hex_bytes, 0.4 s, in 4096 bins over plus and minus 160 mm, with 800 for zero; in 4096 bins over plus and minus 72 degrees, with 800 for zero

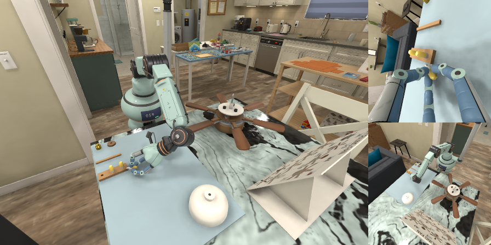R -210 538 456, -81 58 -6, 58 82 4, 9, tips 0 -10 144, 14 5 145, -13 5 145. Base. Camera 574, 0 57 82, 100 0 0

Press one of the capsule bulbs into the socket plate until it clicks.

7FA7BF7D07B38037FDFFF8008008007FF819802800800800800800800
